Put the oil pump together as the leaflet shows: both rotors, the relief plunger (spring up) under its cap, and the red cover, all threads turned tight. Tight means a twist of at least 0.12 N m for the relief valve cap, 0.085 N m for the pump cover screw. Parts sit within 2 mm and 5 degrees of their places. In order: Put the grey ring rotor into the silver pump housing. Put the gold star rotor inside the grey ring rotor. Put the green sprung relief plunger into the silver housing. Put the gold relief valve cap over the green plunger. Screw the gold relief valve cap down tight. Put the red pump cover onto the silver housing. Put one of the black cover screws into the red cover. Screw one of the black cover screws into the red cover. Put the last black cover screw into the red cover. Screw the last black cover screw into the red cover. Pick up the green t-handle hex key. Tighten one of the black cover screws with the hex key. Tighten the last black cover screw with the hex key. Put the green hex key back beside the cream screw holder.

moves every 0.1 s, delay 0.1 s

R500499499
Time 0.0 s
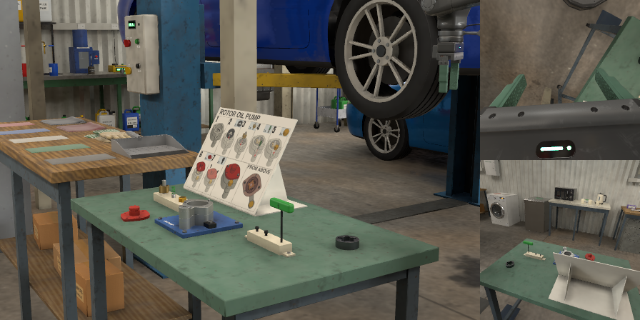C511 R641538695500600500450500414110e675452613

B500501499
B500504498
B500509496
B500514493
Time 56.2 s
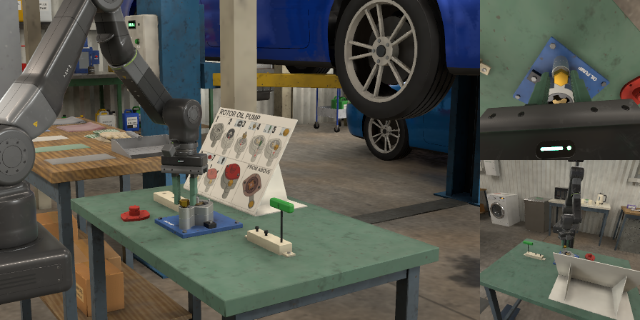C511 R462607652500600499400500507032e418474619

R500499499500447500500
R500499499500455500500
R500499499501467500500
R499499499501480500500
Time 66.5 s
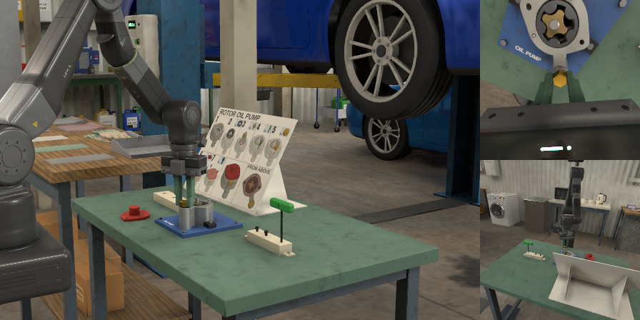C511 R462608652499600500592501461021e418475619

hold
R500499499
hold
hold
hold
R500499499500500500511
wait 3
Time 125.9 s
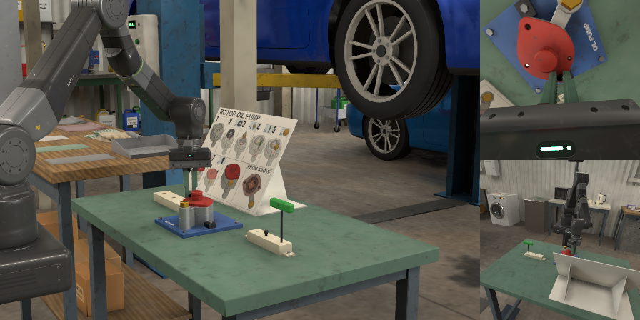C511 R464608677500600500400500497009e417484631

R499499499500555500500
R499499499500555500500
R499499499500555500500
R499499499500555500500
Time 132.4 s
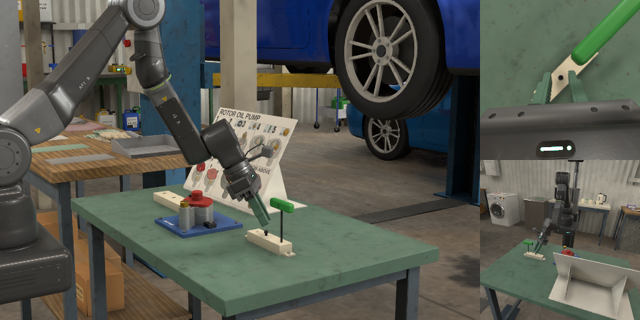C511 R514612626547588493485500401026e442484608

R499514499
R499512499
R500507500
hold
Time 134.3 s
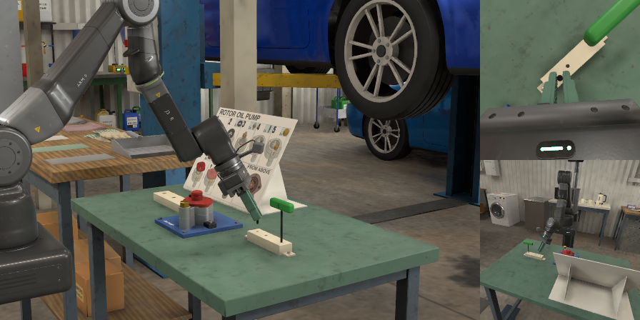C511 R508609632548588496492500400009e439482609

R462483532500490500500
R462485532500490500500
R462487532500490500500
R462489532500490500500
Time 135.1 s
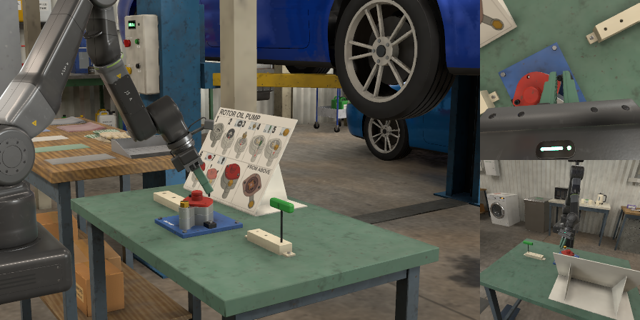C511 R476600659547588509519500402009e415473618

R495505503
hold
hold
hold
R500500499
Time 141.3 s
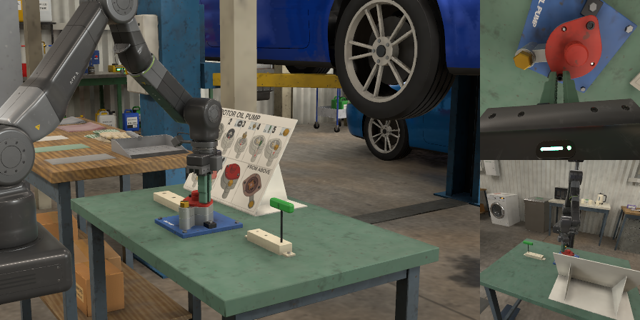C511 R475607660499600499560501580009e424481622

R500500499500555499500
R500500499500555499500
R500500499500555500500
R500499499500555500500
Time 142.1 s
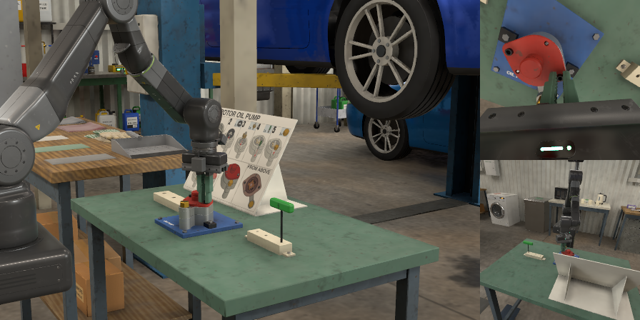C511 R475607660500600500591500459009e424481622

hold
R500499499500500500510
R500499499500500500507
hold
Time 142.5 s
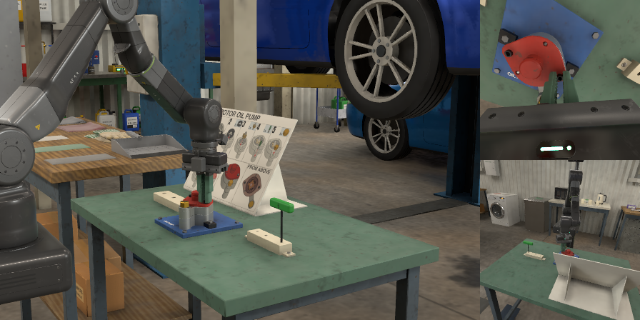C511 R475607660500600500591500458009e424481622

hold
hold
hold
R499500499501491500500
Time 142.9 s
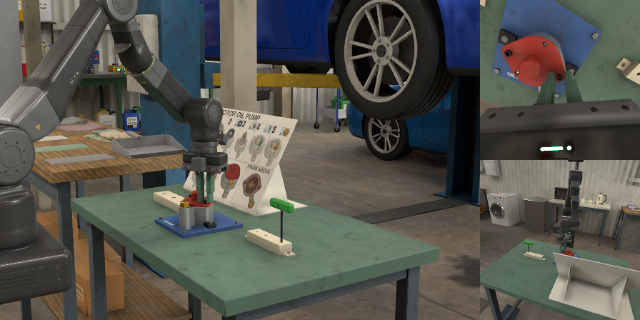C511 R475607660500600500591500458016e424481622

R499500499501471500500
R499499499500454500500
R499499500500448500500
R500499500500447500500
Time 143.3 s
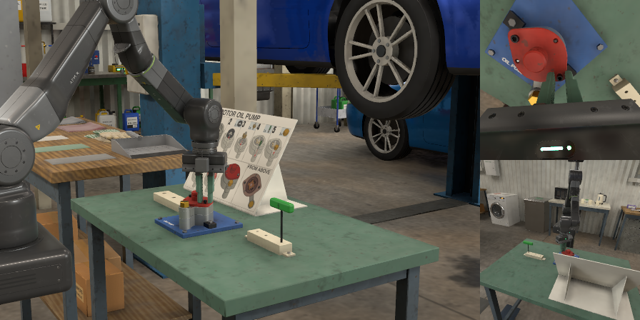C511 R475607660500600500600500505016e424481622

R500499499500447500500
R499499499500447500500
R499499499500446500500
R500499499500446500500
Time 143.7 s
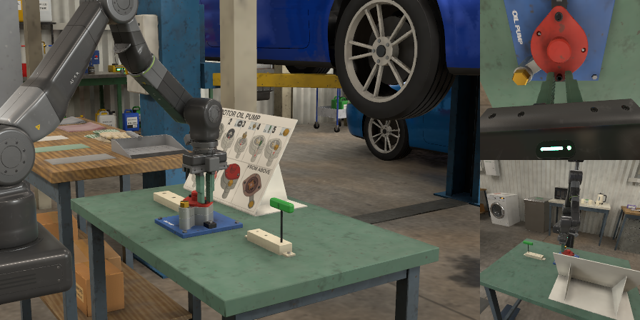C511 R475607660500600500573501568016e424481622

R500500499500447500500
R500500499500447500500
R499499499500447500500
R499499499500447500500
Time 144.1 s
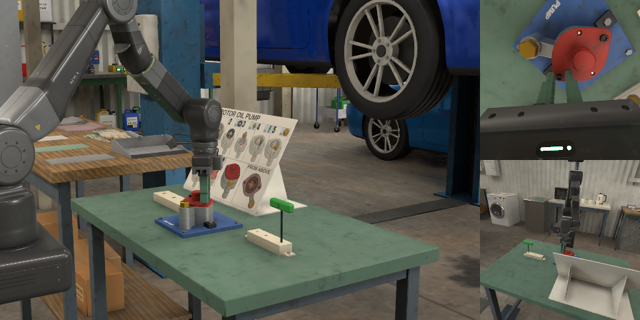C511 R475607660500600499492501600016e424481623

R500499499500447500500
R500499499500447501500
R500499499500447501500
R499500499500446500500
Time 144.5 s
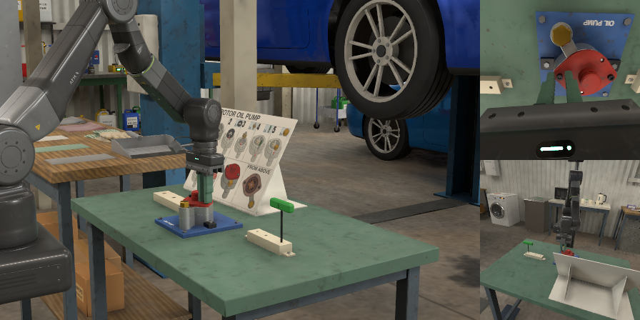C511 R475607660500600499430500571016e424481622

R499500499500446500500
R499499499500447500500
R500499499501447500500
R500499499501447500500
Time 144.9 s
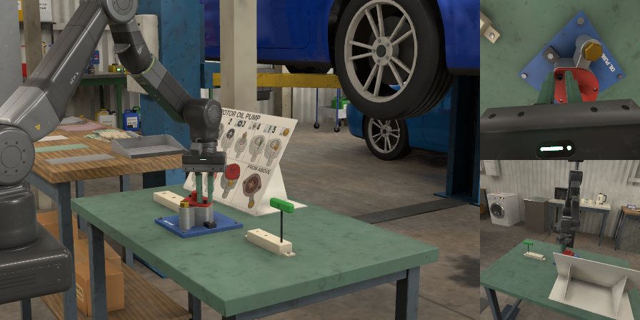C511 R475607660500600500401500489016e424481622

R500499499500447500500
R499499499500447500500
R499499499500447500500
R500499499500447500500
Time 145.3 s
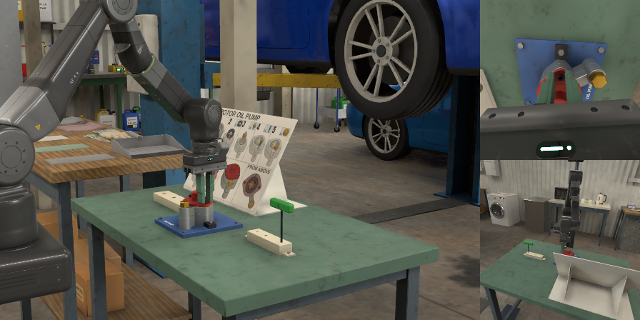C511 R475607660500600500431500428016e424481622

R500499499500446500500
R499500499501446500500
R499499499501447500500
R500499499500452500500
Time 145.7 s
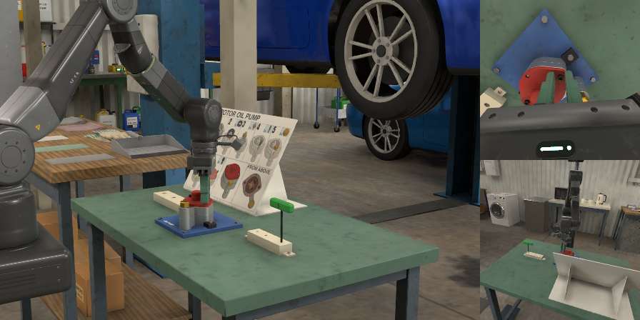C511 R475607660500600500514500401016e424481622

R500499499500463500500
R499500499500476500500
R499499499500489500500
hold
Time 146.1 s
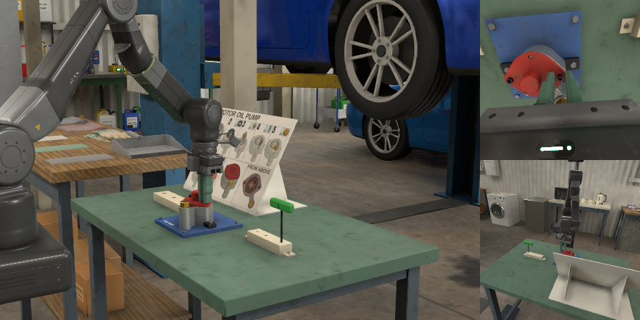C511 R475607660500600500557500418016e424481622

hold
R500499499501500500484
hold
hold
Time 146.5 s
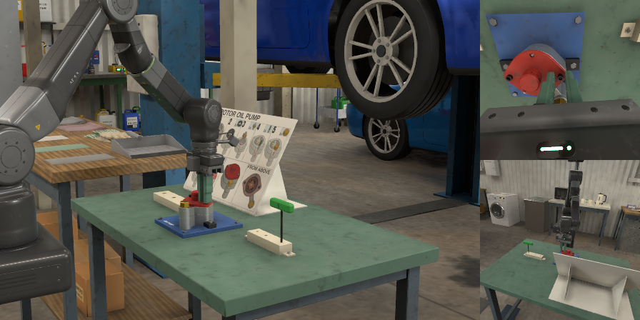C511 R475607660500600500559501419012e424481622

hold
R499500499500509500500
R499500499500530500500
R499500499500547500500
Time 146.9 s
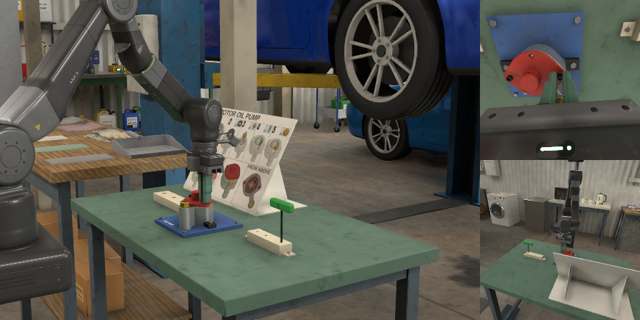C511 R475607660500600500555500416009e424481622

R499500499500554500500
R499500500500555500500
R499500500500555500500
R499500500500555500500
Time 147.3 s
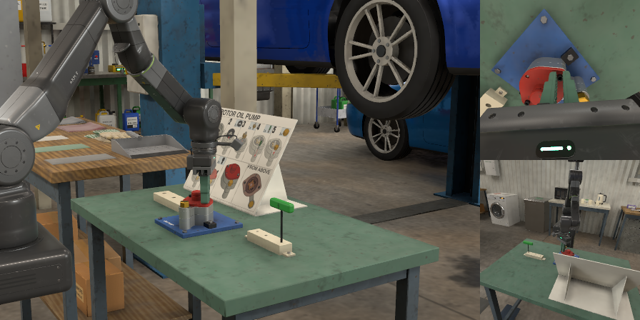C511 R475607660500600500472500404009e424480622

R500500500500555500500
R500500500500555500500
R500500500500555500500
R500500500500555500500
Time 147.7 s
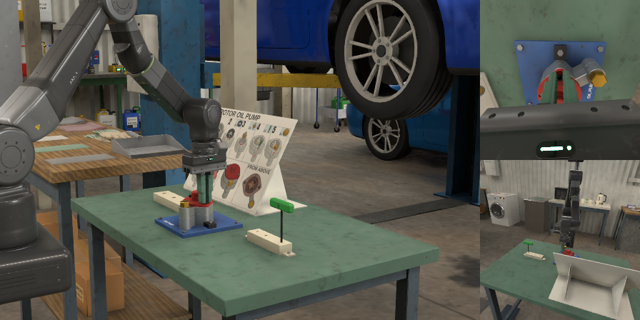C511 R475607660500600500411500455009e424481622

R500500500500555500500
R500500500501555500500
R500500500501556500500
R500500500500556500500
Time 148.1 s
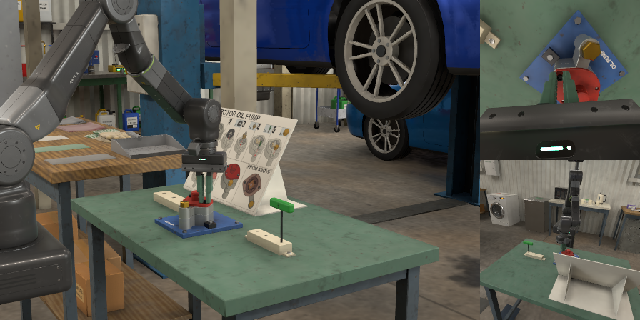C511 R475607660500600500407500536009e424481622

R500500500500555500500
R500500500500555499500
R500500500500555499500
R500500500500555500500
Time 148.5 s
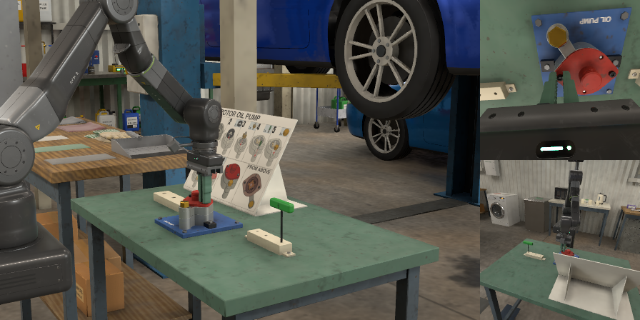C511 R475607660500600499454501589009e424481623

R500500500501555500500
R500500500500555499500
R500500500500555499500
R500500500501555500500
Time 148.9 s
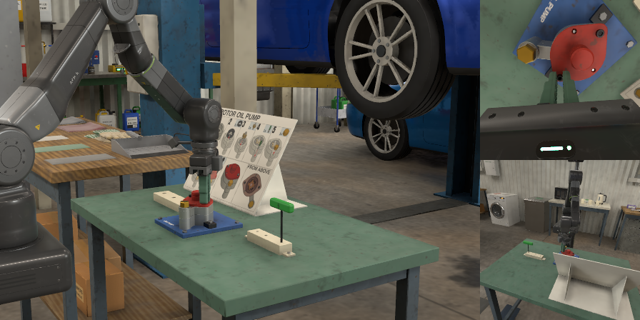C511 R475607660500600499543501590009e424481623

R500500499501555500500
R500500499500555500500
R500500499500555500500
R500500499500555499500
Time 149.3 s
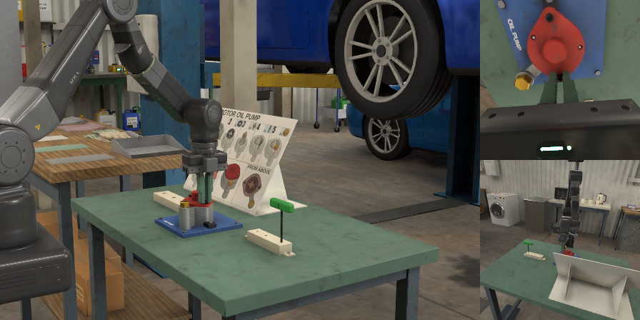C511 R475608660499600500592501539009e424481622

R500500499500555499500
R500500499500547500500
R500499499500526500500
hold
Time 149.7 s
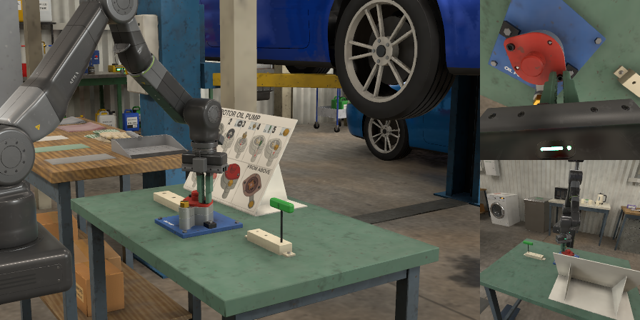C511 R475608660500600500591500458009e424481622

hold
R500499499500500500510
R500499499500500500507
hold
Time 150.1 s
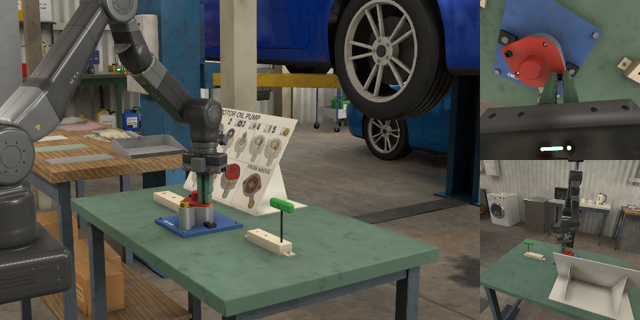C511 R475608660500600500590500456009e424481622

hold
R499500499500498500500
R499500499500482500500
R499499499500461500500
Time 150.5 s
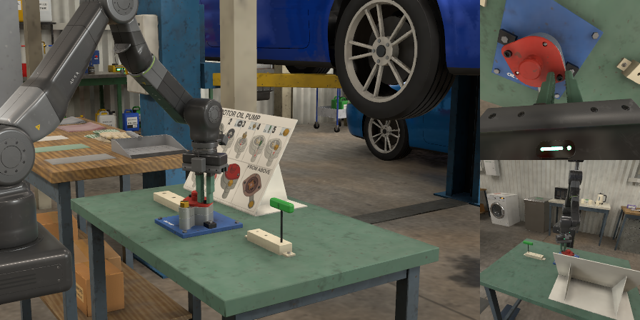C511 R475608660500600500592500460016e424481622

R499499499500450500500
R500499499500447500500
R500499499501447500500
R500499499501447500500
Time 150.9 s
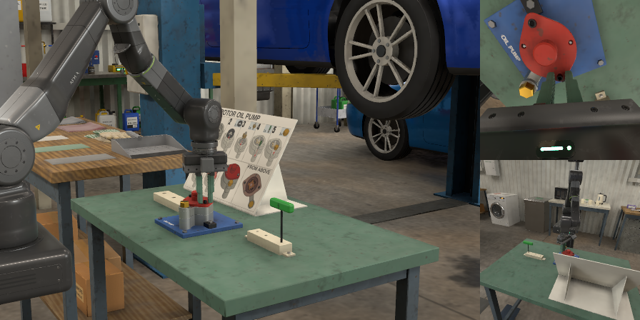C511 R475608660500600500594500533016e424481622

R499499499500447500500
R499500500500446500500
R499500500500446500500
R500499499500447500500
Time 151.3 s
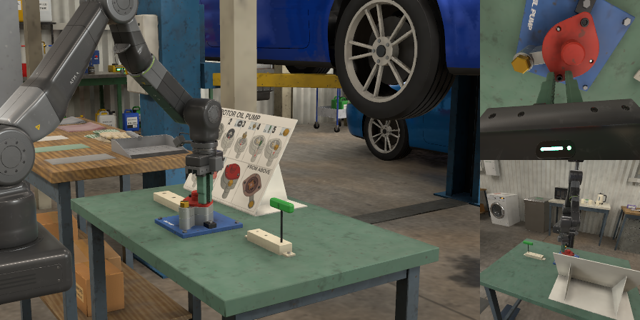C511 R475608660500600500542500591016e424481622

R500499499500447500500
R500499499500447500500
R499499499500447500500
R499499499500447500500
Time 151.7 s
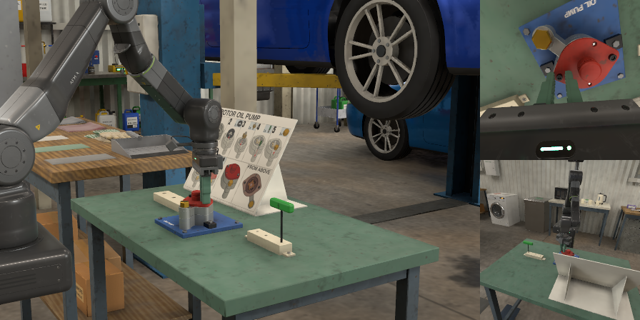C511 R475608660500600500455500590016e424481623

R500499499500447500500
R500500499500447500500
R500500499500447500500
R499499499500446500500
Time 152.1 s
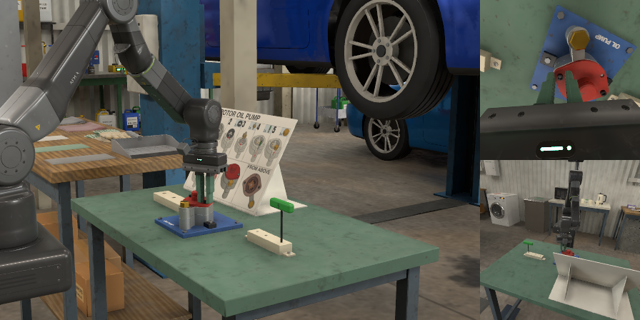C511 R475608660500600500408500540016e424481623

R499499499500446500500
R500499499500447500500
R500499499500447500500
R500499499500447500500
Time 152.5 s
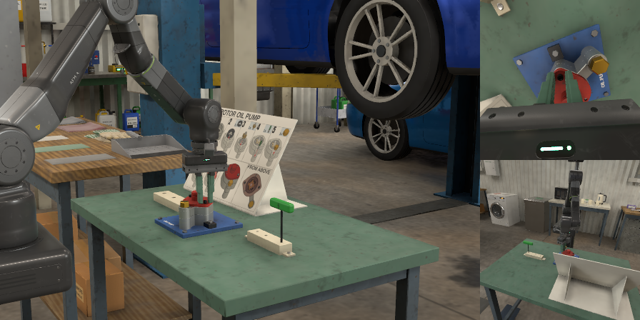C511 R475608660500600500408500462016e424481623

R499499499500447500500
R499499499501447500500
R499499499501447500500
R500499499500447500500
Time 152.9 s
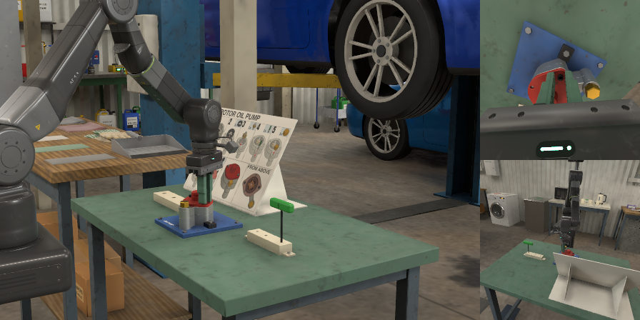C511 R475607660500600500472500404016e424481622

R500500499500446500500
R500500499500447500500
R499499499500457500500
R499499500500470500500
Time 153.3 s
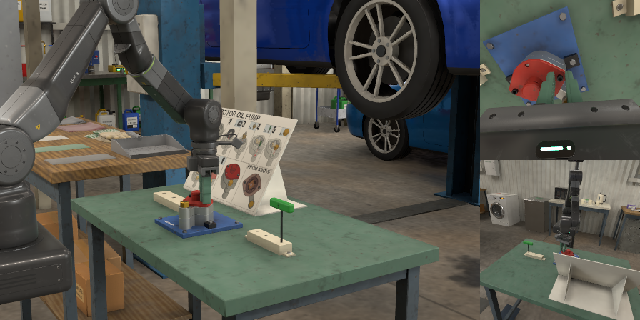C511 R475608660500600500539500408016e424481622

R499499499501483500500
hold
R500499499500499500500
R500499499500500500484
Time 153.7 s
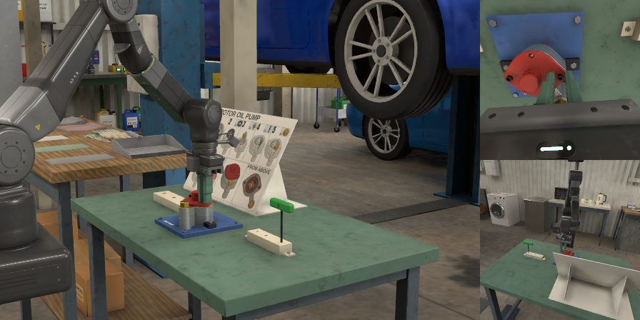C511 R475608660500600500558500418016e424481622

hold
hold
hold
hold
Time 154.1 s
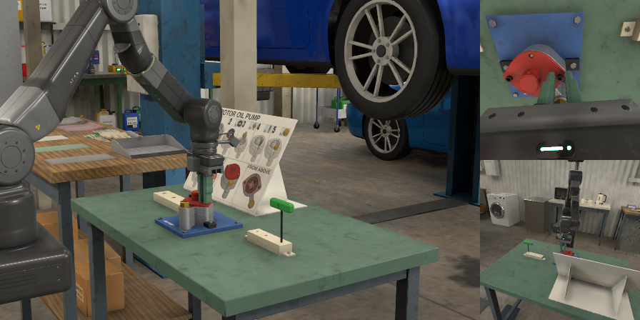C511 R475607660500600500558500418009e424481622

hold
R500500500500502500500
R500500500500519500500
R500500499500540500500
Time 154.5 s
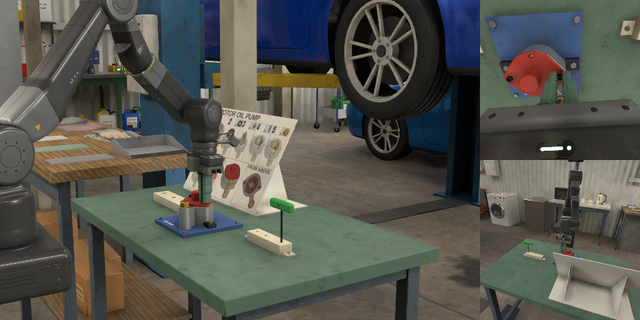C511 R475608660500600500548500412009e424481622

R500500499500552500500
R500500500500555500500
R499500500500555499500
R499500500500555499500
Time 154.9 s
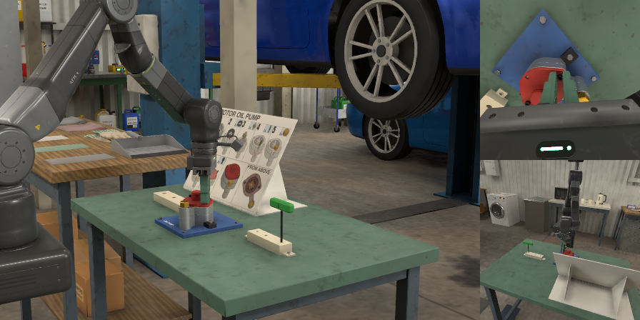C511 R475608660500600500481500402009e424481622

R500500500500555500500
R500500500500555500500
R500500500500555500500
R500500500501554500500
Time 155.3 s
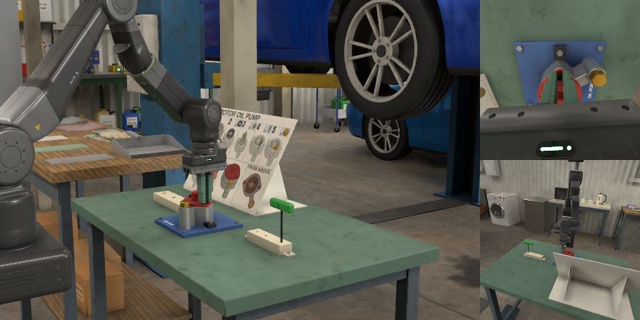C511 R475608660500600499415500448009e424481623

R500500500501555500500
R500500500500555500500
R500500500500555500500
R500500500500555499500
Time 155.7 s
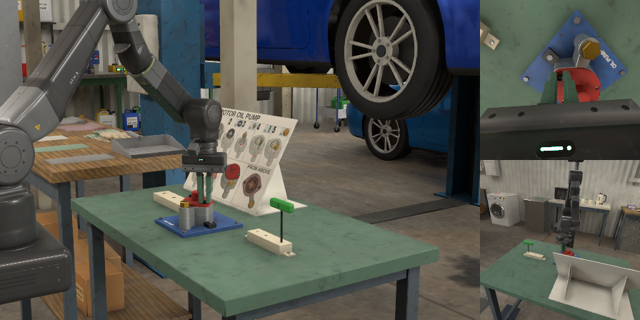C511 R475608660500600499404500527009e424481622

R500500500500555499500
R500500500500555500500
R500500500501555500500
R500500500501555499500
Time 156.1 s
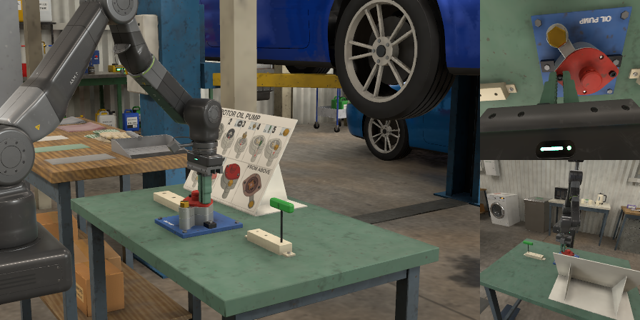C511 R475608660499600499464500593009e424481623

R500500500500555499500
R500500500500555500500
R500500500500555500500
R500500500500555500500
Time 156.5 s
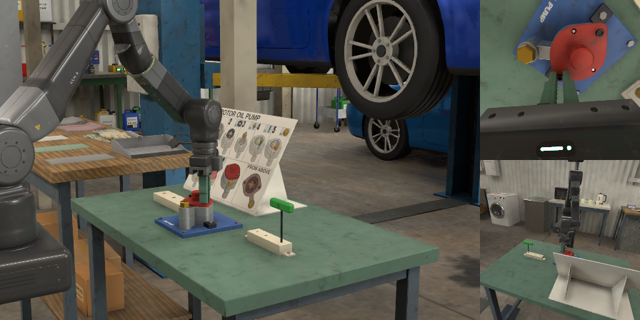C511 R475608660499600499544501590009e424481623

R500500500500555499500
R500500499501555499500
R500500499501555499500
R500500499500555500500
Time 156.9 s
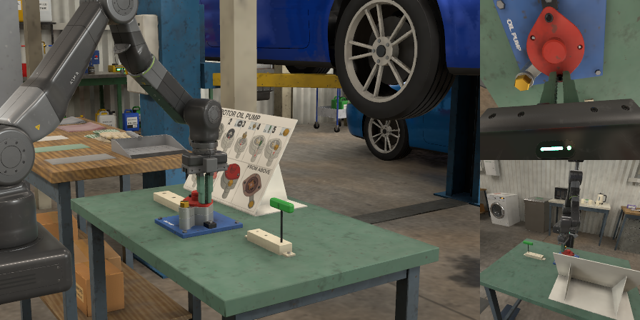C511 R475608660500600500596500528009e424481622

R500500499500554500500
R500500499500553500500
R500500499500537500500
hold
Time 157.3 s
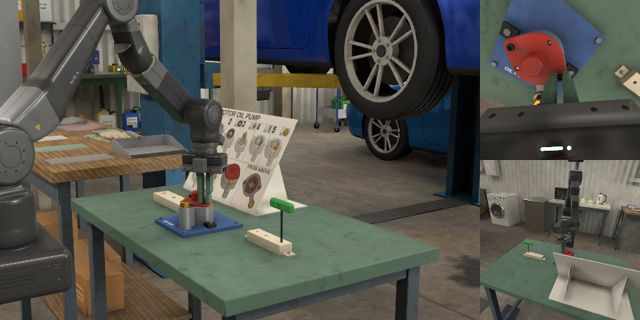C511 R475608660499600500592501462009e425481622

hold
R500499499500500499500
hold
R500499499500500500500
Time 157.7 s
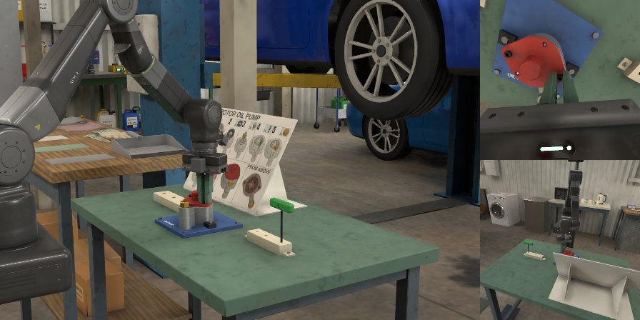C511 R475608660500600500590500456009e424481622

hold
hold
R500499499500500500510
R500499499500500500507
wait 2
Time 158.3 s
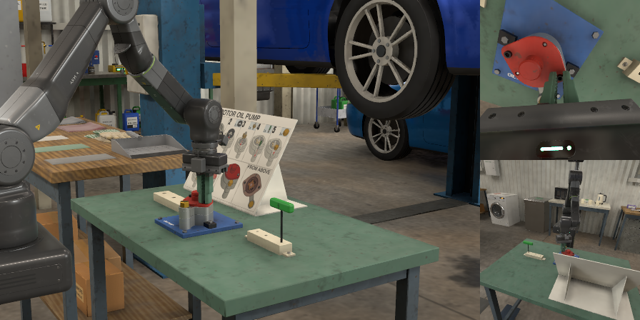C511 R475608660499600500590501456009e425481622

hold
hold
R499500499500499500500
R499500499500482500500
R499499500500461500500
